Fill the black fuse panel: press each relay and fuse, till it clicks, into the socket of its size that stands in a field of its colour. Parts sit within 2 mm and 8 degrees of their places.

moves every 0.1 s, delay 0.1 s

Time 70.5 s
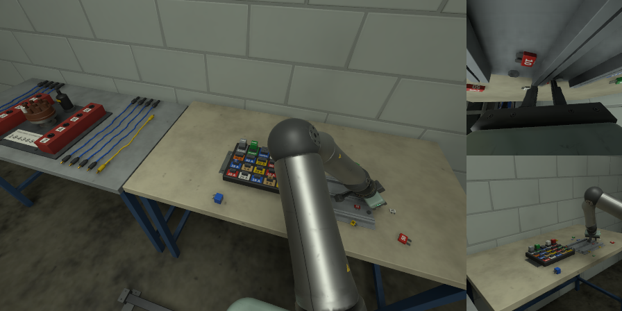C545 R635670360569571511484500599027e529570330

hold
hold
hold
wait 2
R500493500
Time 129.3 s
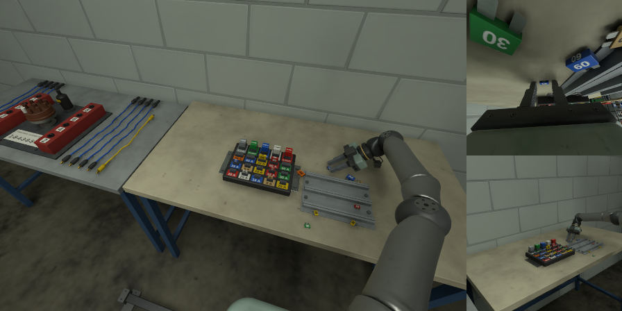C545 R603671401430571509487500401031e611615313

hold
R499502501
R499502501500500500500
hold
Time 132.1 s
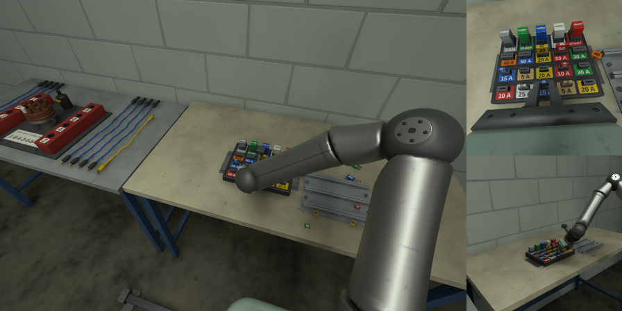C545 R523656382521571567595500470018e572555314

hold
hold
R501500500
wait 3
R500501500
R500502499
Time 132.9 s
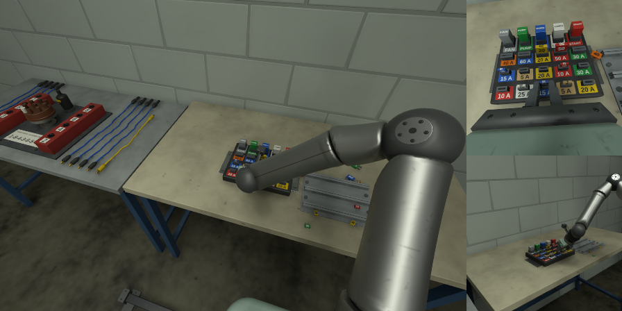C545 R523656382521571567595500470018e573555314

R500503499
R500503500
R500503500
R500504500
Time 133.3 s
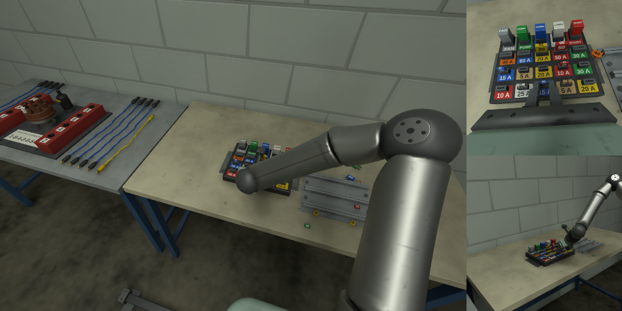C545 R523657382521571567595500470018e572555315

R500510500
R500516500
R500515500
R500511500
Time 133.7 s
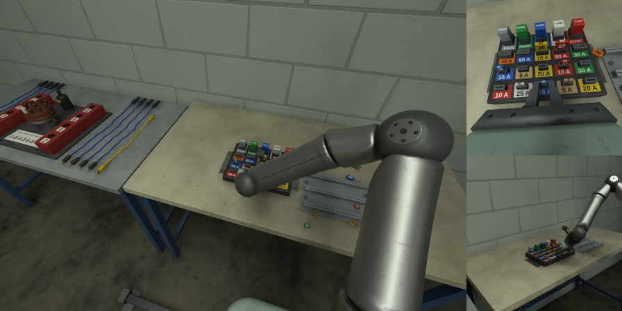C545 R523659382522569569595500470018e572557317

R500505500
R500500500
R500498500
hold
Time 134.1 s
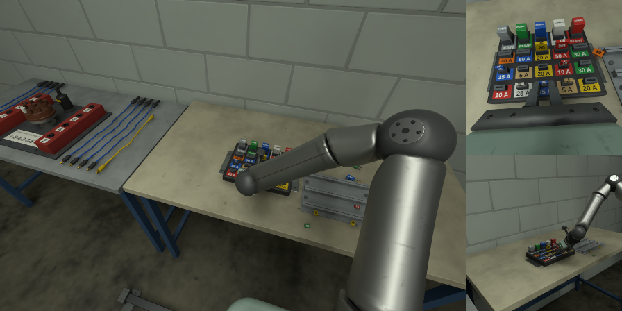C545 R523659381521571567595500470018e572556315

hold
R500499500500500500510
R500499500500500500509
hold
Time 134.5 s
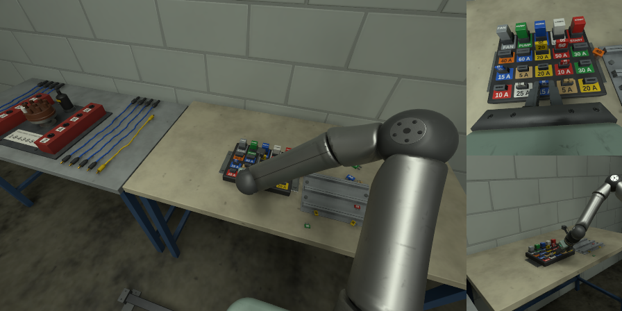C545 R523659382521572566595500470028e572556315

hold
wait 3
R502493499499500500500e504496494
R506485498498500501500e507489487
R519484493494500502500e514481476
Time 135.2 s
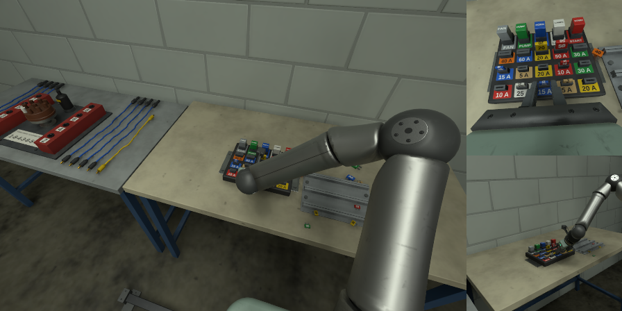C545 R524656381521572566595500470027e574553312

R534486489490500503500e522478466
R548490485485500504500e528480459
R556494482482499505504e532485457
R559498481481499506500e536494461
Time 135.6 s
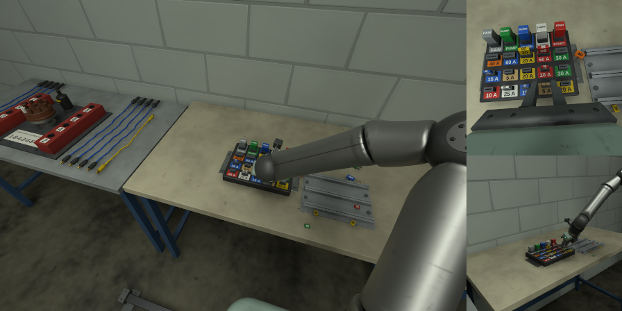C545 R538651377518582555595499470027e581546300

R560500481481500506500e540506467
R560501482481500506500e543516473
R560503481481500506500e542523478
R560504481481499506500e538526483
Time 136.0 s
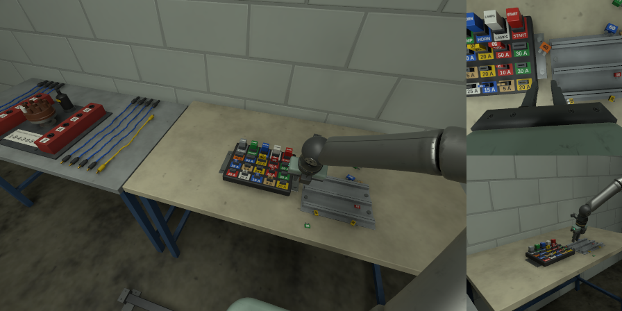C545 R564650368509595530595500470027e598548285

R559505481481499505500e532527488
R560507482481500505500
R559509482481500505500
R554511483483499505500
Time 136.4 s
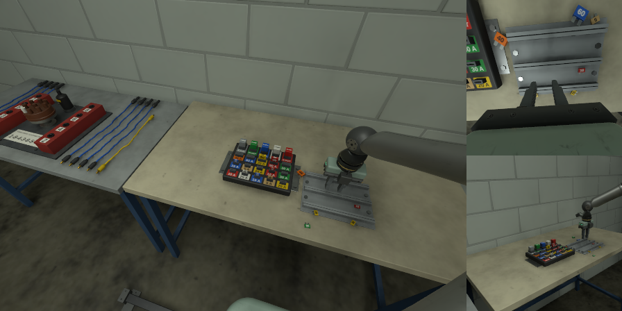C545 R594653359499600498595500470031e615562279

R546512486485499504500
R534514490489500502500
R521514494493500501500
R510509497
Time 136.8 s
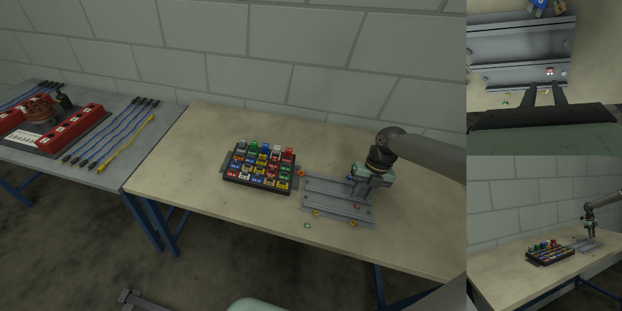C545 R612659353493597478596500471031e620571281

Re503505501
hold
hold
R501508501506500498500
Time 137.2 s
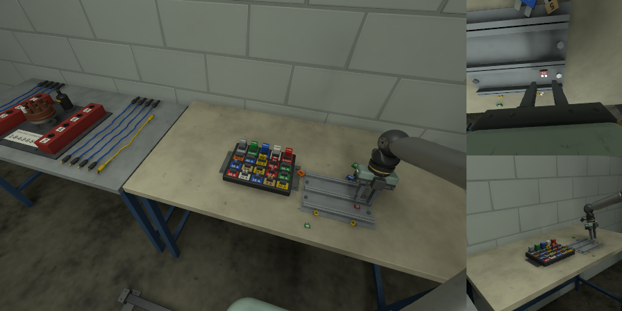C545 R613660353493597476596500471031e620572282

R501516501513501496500
R501518501516501495500
R500518502515501495500
R500515501509501497500
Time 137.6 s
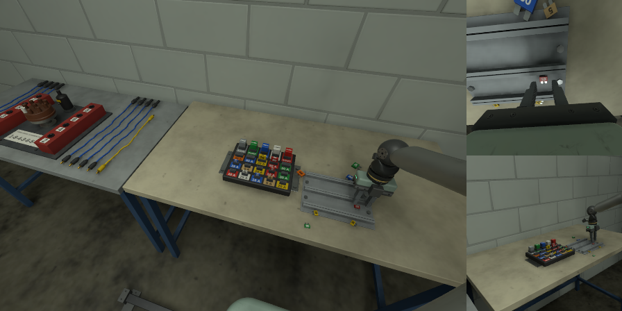C545 R614666353498600492595500470031e622570276

R500511500
R500507501
R500504500
hold
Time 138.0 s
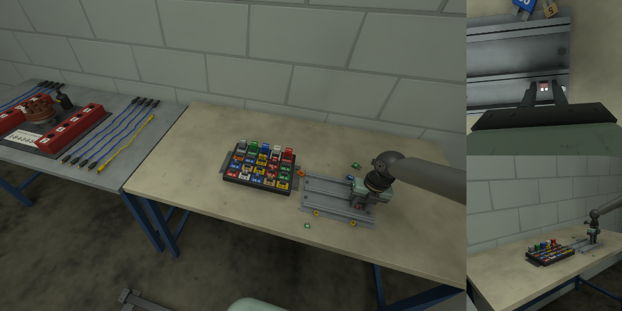C545 R613671353500600500595499469031e623571274

R500501500500500500469
hold
hold
hold
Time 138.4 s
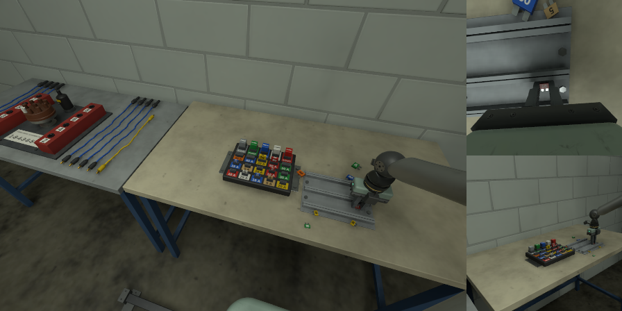C545 R613671354500600500595500469018e623571274

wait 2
R500494499
R497486499
R486480498500502500500
R474479496500505500500e491483496
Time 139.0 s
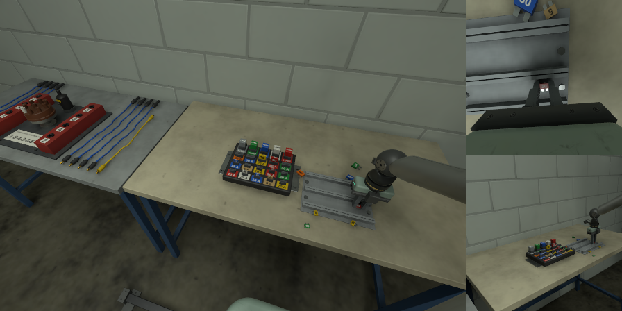C545 R613668353500600500595500469018e622569273

R461482494500508500500
R450488492500510501500
R444494492500510501500
R443497491499510500500
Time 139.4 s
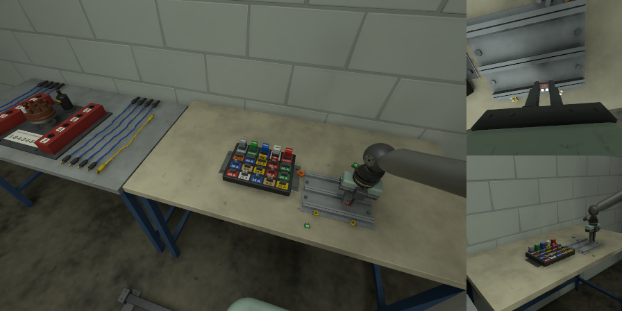C545 R597661351500600500591500459018e616560273

R444501491499511500500e479485516
R444504491500511501500e480488518
R446509491500510501500e479491521
R451513492500510500500e478494525
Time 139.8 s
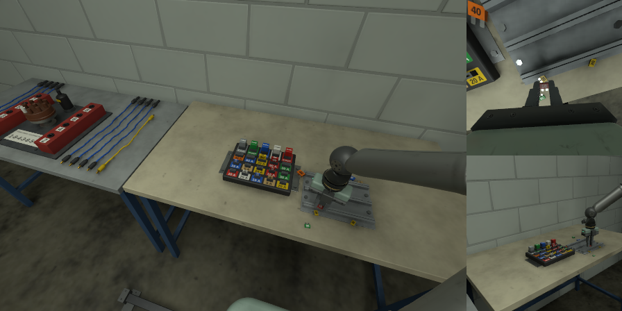C545 R571661347500600500583500444018e606552280

R463519495500508500500
R477522497500504500500
R489519498500502501500
R497513499
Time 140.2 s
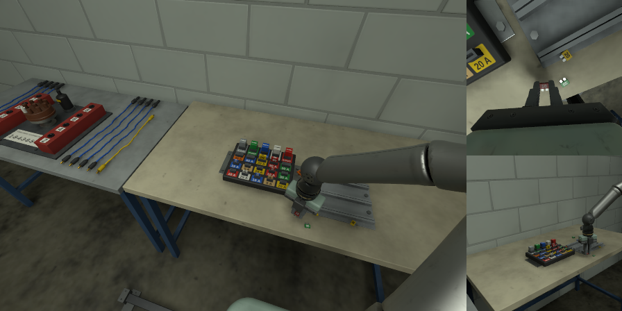C545 R555669345501600500576499436018e599552291

R500507500
hold
hold
hold
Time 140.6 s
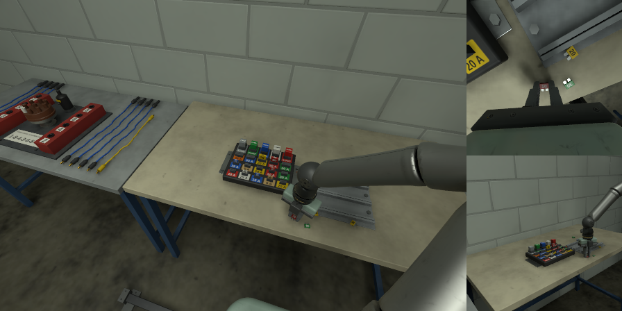C545 R554672344500600500576500435018e598553294

R500501500500500500513
hold
hold
hold
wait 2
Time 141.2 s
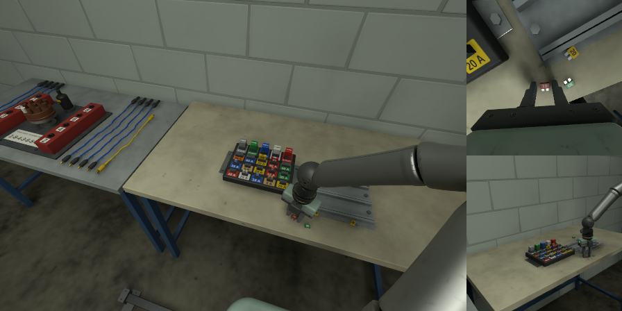C545 R554672345500600500576500435031e598553294

R501500500495500504500
R501498499490500508500
R501497499486500512500
R499497499483500515500
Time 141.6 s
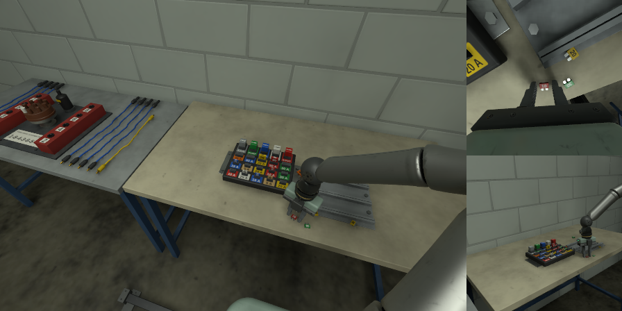C545 R554672344492599490576500435031e602557294

R499498500482500516500
R499498500481500516500
R499499499481500516500e516543512
R499500499482500515500
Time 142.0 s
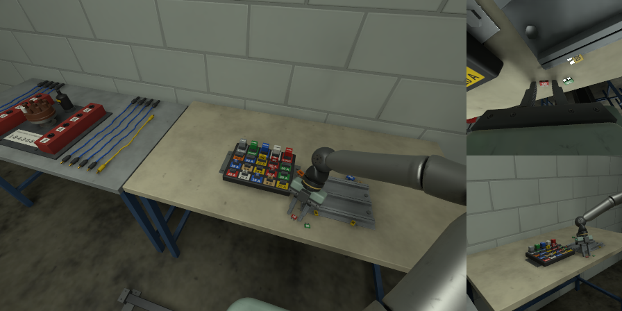C545 R554670344469588464576500435031e613574297

R500501499485500512500
R500502500488500510500
R500502500493500506500
R499502500498500502469
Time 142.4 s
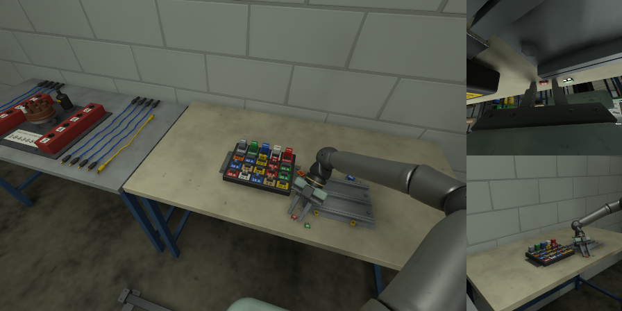C545 R553671344454570446576500435031e616590302

hold
hold
hold
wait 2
R499494500501500499500
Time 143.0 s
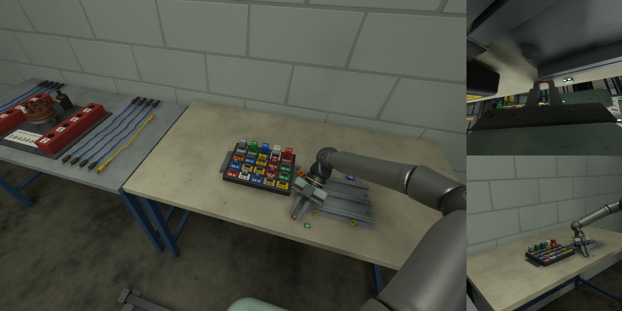C545 R553670344454570446576500435018e616590302

R498485501502500499500
R495472504504499497500
R489465509507497494500
R475466518515495488500
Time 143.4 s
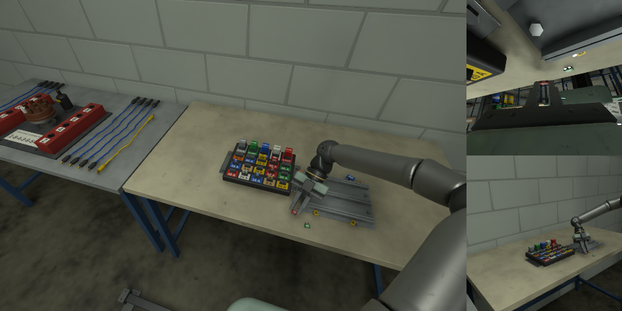C545 R552662345457574449577500436018e615585301

R464472527523493482500e463452508
R458480532528491480500e455453511
R457487534529491481500e451457511
R458493535530492482500e447461509
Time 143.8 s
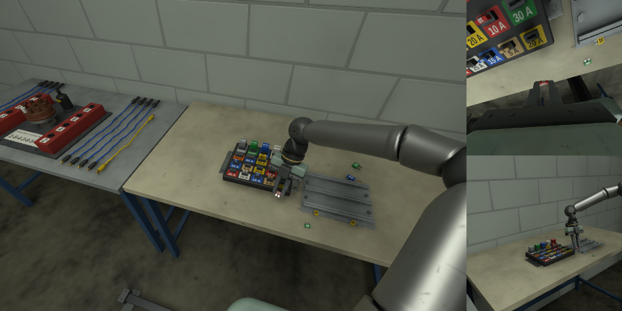C545 R534650359488597480585500447018e594561305

R459497535531492482500e444466508
R459498535532491484500e442472507
R459500536532491485500e441479508
R460503536532491486500e441488511
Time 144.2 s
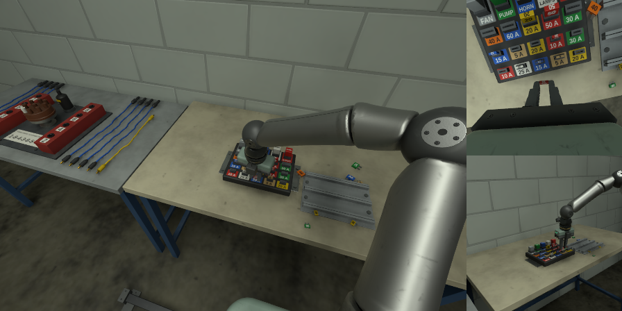C545 R518649373510597521590500457018e576550308

R462505534531492488500e446498514
R468509528526493491500
R476512523520494493500
R487514514513497496500
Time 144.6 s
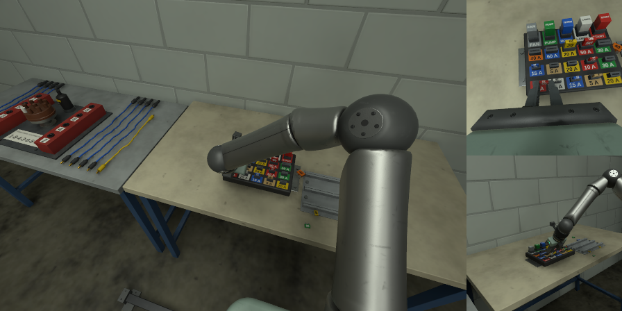C545 R502652387520577560595500468018e553549314

R495514506506499498500
R499509502
hold
hold
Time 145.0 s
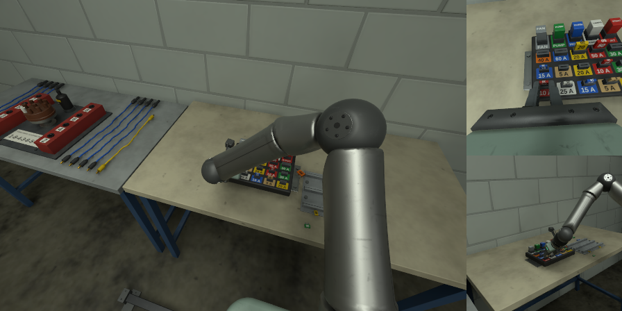C545 R499656389521571567595500470018e547554319

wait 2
R501502499
R501503498500500501500
R501504499
R500503500
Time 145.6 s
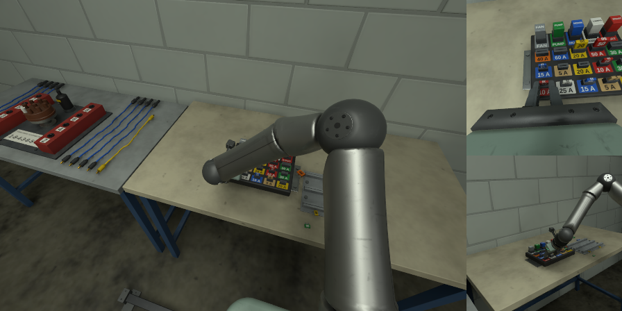C545 R500657389521572567595501470018e547554319

R500503500
R500504500
R500510500
R500516500
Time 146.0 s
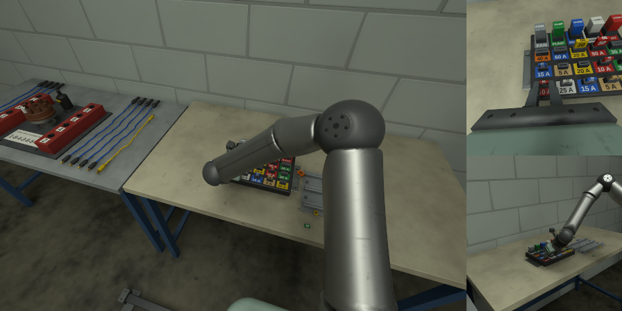C545 R499658389521571568595501470018e546555321

R501516500
R501511500
R501505500
R501500500
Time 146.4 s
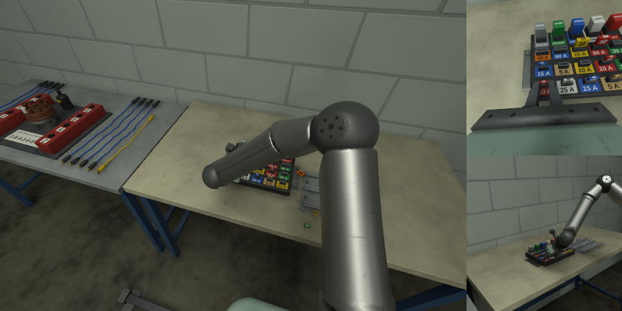C545 R499659389521570569595501470018e546556321

R501499500
hold
hold
R501499499500500499510
R501500500500500499509
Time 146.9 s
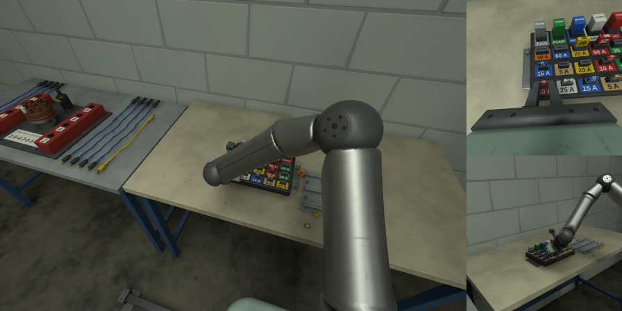C545 R500659389520572567595501470018e547555320

hold
hold
R499500499
hold
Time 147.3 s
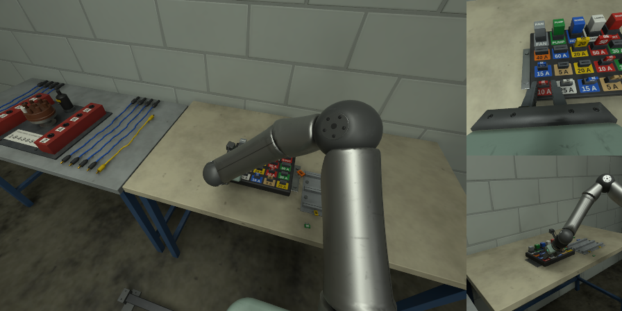C545 R500659389521572567595500470027e546555320

hold
hold
R501492499500502501500e504497498
R504485497499506501500
R510484491497514501500
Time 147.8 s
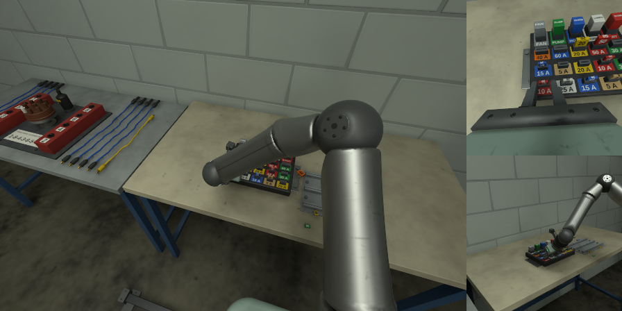C545 R500658388521572566595500469027e547554320

R516488485494523502500
R522492480493532505500
R525495476492538507504e503501500
R527497475492541507500e508503502
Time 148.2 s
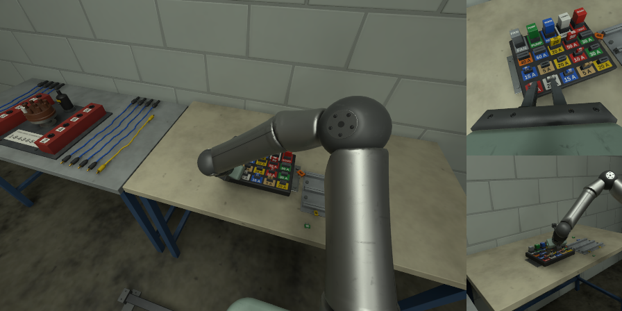C545 R507652382538577551580501439027e546551317

R529500475493542508500e512502501
R530501475495542510500e517500498
R531502475497543511500e523497494
R531502474499543511500e526494490
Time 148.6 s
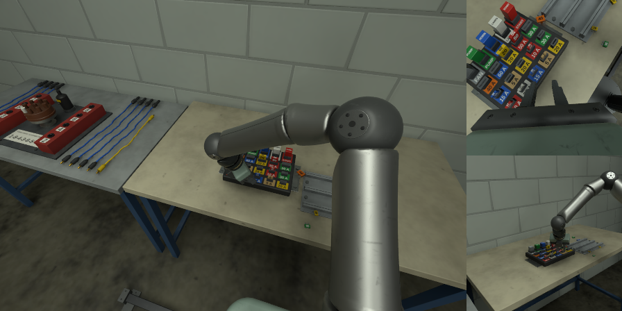C545 R521651370547588510520501402031e554551316

R532503474500544511500e529492486
R533504474502544511500e531489480
R534505475504544511500
R535506473506545510500
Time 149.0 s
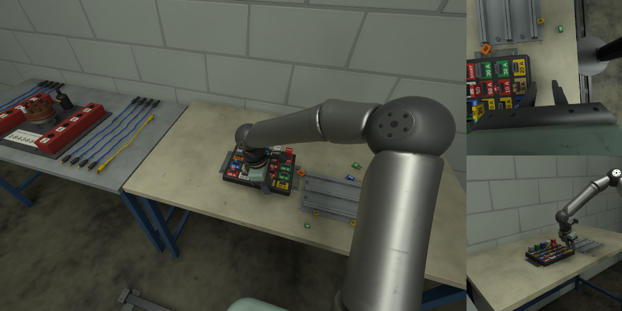C545 R533653359532594488462501407031e564547310

R536507473508545509500
R537508472510545507500
R537510472510545506500
R535513473510542504500e506484466
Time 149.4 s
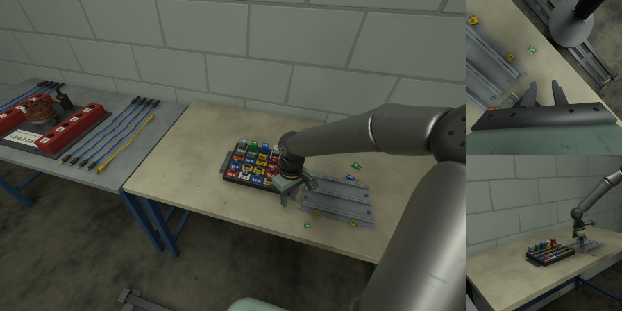C545 R551656346506599488408501461031e574536290

R531514476509537502500e502488474
R522516482507528500500e499493487
R514516489504517500500e499498498
R507511495502508500500e500501502
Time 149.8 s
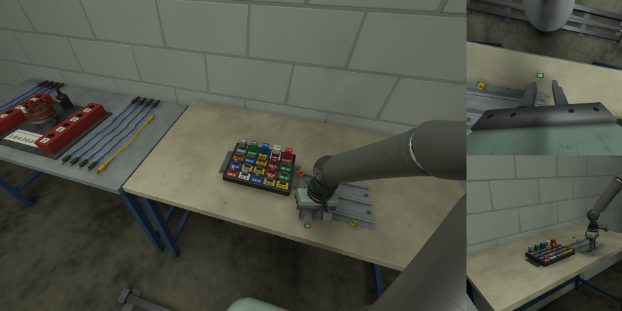C545 R562663336500600499401500511031e575533283

hold
hold
hold
R500509500
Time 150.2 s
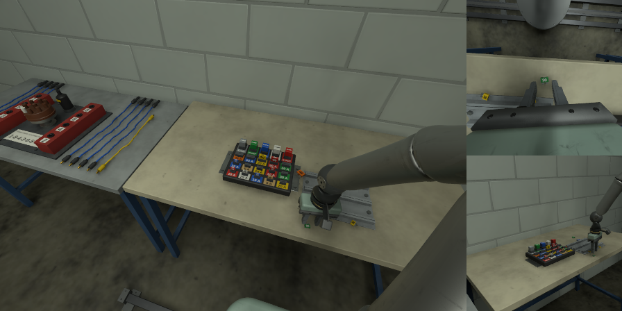C545 R564665336500600500401500515031e575533283

R500517500
R500516500500501499500
R499511500
R499507500500500500500
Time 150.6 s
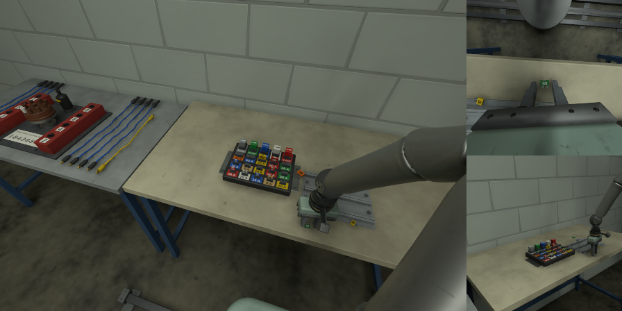C545 R564670335500600500401500516031e575535288

R501504500
hold
R500501500
R500501500500500500469
